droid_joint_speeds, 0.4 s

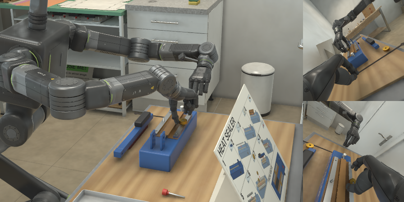R joints 102 43 -94 91 106 -42 -19, 586 -89 105, 9 16 -98, 47 86 19, 48, tips 14 13 124, 24 77 126, 7 76 125, -9 40 66, -21 39 60. L joints 81 26 -57 49 120 -87 -81, 603 118 70, -6 -37 -93, 15 91 -38, 0, tips 13 -42 124, 24 -47 125, 6 -53 125, -10 -42 60, -22 -41 54. Torso joints 173. Base. Camera 736 -1505 753, -16 91 -39, 98 17 -1

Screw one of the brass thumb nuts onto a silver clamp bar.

[-0.07, -0.19, 0.10, -0.34, 0.09, -0.09, -0.19, 0.56, 0.001, 0.008, -0.002, 0.000, 0.000, 0.000, 0.000, 0.000, 0.000, 0.000, 0.000, 0.000, 0.000, 0.000, 0.000, 0.00, -0.01, 0.00, -0.01, 0.00, 0.00, 0.00, 1.00, 0.000, 0.000, 0.000, 0.000, 0.000, 0.000, 0.000, 0.000, 0.000, 0.000, 0.000, 0.000, 0.000, 0.000, 0.000, 0.000, 0.000, 0.000, 0.002]
